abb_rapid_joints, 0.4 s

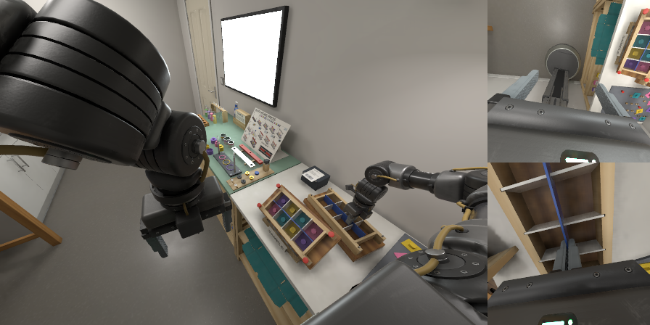R joints 38 85 -65 88 -64 -3 95, 326 -649 928, 0 0 -100, -7 -100 0, 2. L joints 137 -1 -95 120 -58 37 -140, 316 -20 1285, 0 0 -100, 0 -100 0, 110. Torso joints 876. Base. Camera 130 -36 1586, 73 -32 -60, -40 -91 0
T_ROB_R: MoveAbsJ [38.0,84.7,-64.8,88.1,-63.5,-3.3,95.4], vmax, fine, tool0;
T_ROB_R: g_MoveTo 2.1;
T_ROB_L: MoveAbsJ [136.9,-0.7,-94.9,120.3,-57.9,36.6,-140.2], vmax, fine, tool0;
T_ROB_L: g_MoveTo 110.0;
Set_torso [876.5];
Set_base [0.0,0.0,0.0];

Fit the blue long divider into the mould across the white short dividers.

T_ROB_R: MoveAbsJ [37.2,83.8,-65.2,87.1,-62.2,-3.6,95.0], vmax, fine, tool0;
T_ROB_R: g_MoveTo 0.2;
Set_base [-0.1,0.0,0.0];
